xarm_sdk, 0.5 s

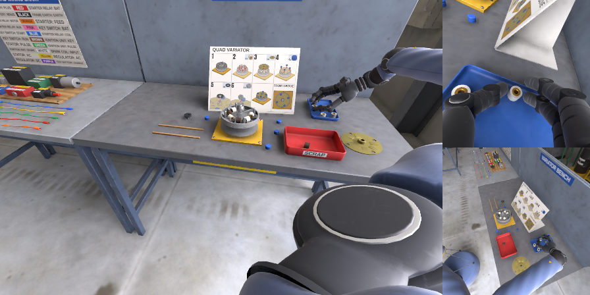R 448 -1018 31, 68 41 -61, 67 -68 29, 26, tips 0 -25 177, 15 23 178, -15 24 178. Base. Head -43 39. Camera 114 -69 483, 57 -53 -63, -68 -73 -1
arm.set_servo_cartesian([448.3, -1017.6, 31.4, 154.7, -47.3, 63.8])
arm.set_gripper_position(146)
arm.move_thumb(0.0, -25.1, 176.7)
arm.move_index(15.2, 23.5, 177.9)
arm.move_middle(-15.2, 23.5, 178.1)
base.move(0.0, 0.0, 0.0)
head.move(-42.9, 38.8)

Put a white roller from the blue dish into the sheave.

arm.set_servo_cartesian([448.8, -1017.6, 31.3, 154.7, -47.3, 63.7])
arm.set_gripper_position(67)
arm.move_thumb(0.0, -18.4, 176.7)
arm.move_index(15.2, 15.5, 177.9)
arm.move_middle(-15.2, 17.0, 178.2)
base.move(-0.1, 0.1, 0.0)
